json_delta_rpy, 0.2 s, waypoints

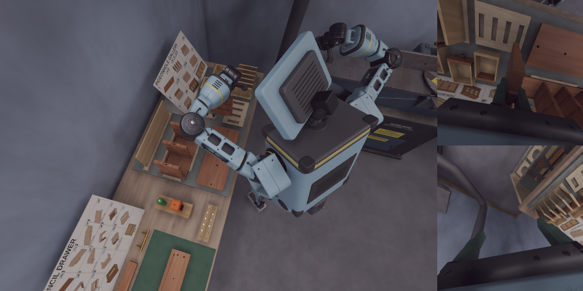R 427 -345 313, 42 1 -91, -1 100 1, 110. L 489 154 227, 15 14 -98, -67 74 0, 16. Base. Camera -71 498 1182, 34 -18 -92, -53 -85 -3

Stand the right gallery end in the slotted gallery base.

{"right": {"position": {"x": -0.3, "y": -0.6, "z": 0.7}, "rotation": {"roll": 0.0, "pitch": -0.1, "yaw": 0.0}}, "left": {"position": {"x": 19.9, "y": 47.9, "z": -1.0}, "rotation": {"roll": 0.2, "pitch": -0.4, "yaw": 0.0}, "grip": 0.00}, "base": {"forward": 0.1, "left": -0.3, "turn_left": 0.0}}
